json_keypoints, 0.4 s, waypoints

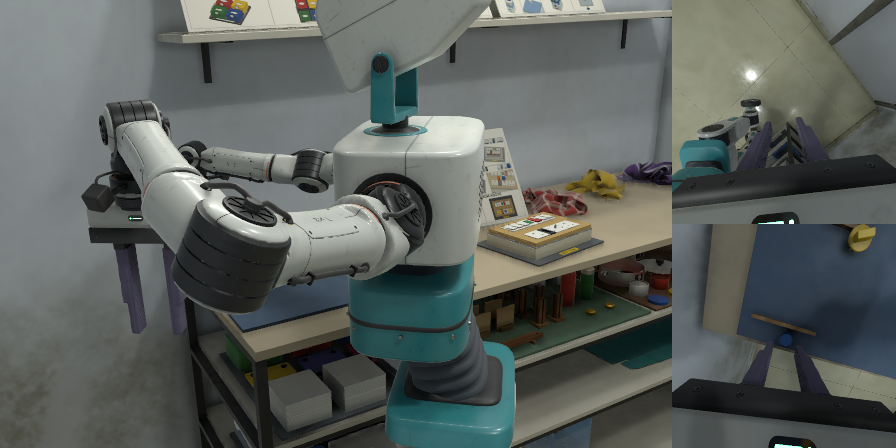R 623 -370 67, 0 0 -100, -77 64 0, 40. L 330 330 255, 0 0 -100, 99 12 0, 44. Base. Camera -105 1020 634, 25 -92 -31, -97 -25 -4
{"right": {"points": [622.7, -369.8, 186.6, 645.9, -389.1, 66.6, 599.8, -350.6, 66.5]}, "left": {"points": [330.4, 330.2, 375.4, 362.4, 333.7, 255.3, 298.5, 325.7, 255.4]}, "base": [0.0, 0.0, 0.000]}

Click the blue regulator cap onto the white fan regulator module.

{"right": {"points": [615.5, -374.5, 144.9, 638.9, -393.8, 25.0, 592.8, -355.5, 24.9]}, "left": {"points": [331.0, 329.4, 375.3, 362.9, 333.0, 255.3, 299.0, 325.0, 255.3]}}
